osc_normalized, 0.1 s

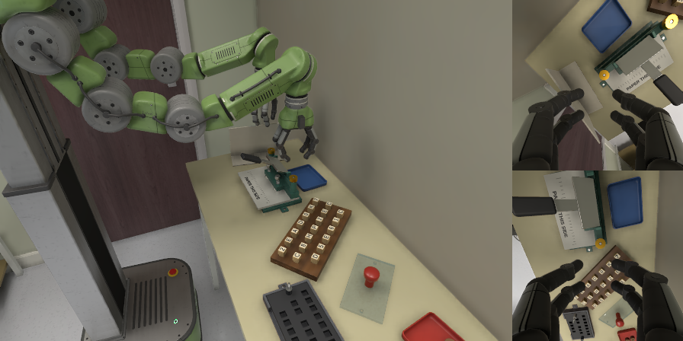R 617 -191 1009, 0 0 -100, 100 -3 0, 41, tips 19 -28 147, 18 28 147, -18 28 146, -18 -28 146. L 595 55 1010, 0 0 -100, -58 -82 0, 40, tips 19 29 146, 18 -28 147, -18 -28 147, -18 28 147. Base. Camera 327 -963 1514, 18 81 -57, 97 -24 -4

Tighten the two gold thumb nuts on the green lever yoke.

done
